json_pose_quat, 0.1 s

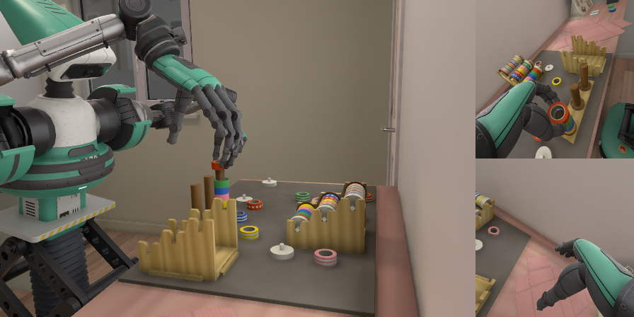R 553 -184 1159, 0 0 -100, 100 0 0, 96, tips 15 -12 123, 21 106 124, 4 106 125, -13 107 122, -28 104 102. L 349 274 1012, -19 -25 -95, -80 59 0, 39, tips 15 -17 125, 24 -72 125, 6 -72 125, -11 -43 56, -22 -42 51. Base. Camera 878 -763 1260, -41 89 -20, 91 41 -4
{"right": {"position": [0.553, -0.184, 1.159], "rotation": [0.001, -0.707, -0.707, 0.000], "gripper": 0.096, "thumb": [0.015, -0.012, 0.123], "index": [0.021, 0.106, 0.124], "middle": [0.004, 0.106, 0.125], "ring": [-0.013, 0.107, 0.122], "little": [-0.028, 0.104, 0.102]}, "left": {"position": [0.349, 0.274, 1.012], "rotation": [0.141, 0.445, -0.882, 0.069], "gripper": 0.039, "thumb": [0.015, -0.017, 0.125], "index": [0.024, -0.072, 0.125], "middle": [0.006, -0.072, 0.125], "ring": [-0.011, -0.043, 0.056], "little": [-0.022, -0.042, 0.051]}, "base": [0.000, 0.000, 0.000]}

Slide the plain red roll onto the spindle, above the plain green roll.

{"left": {"position": [0.349, 0.274, 0.994], "rotation": [0.141, 0.445, -0.882, 0.070], "gripper": 0.040, "index": [0.024, -0.073, 0.125], "middle": [0.006, -0.073, 0.125], "ring": [-0.011, -0.044, 0.055], "little": [-0.021, -0.041, 0.051]}}
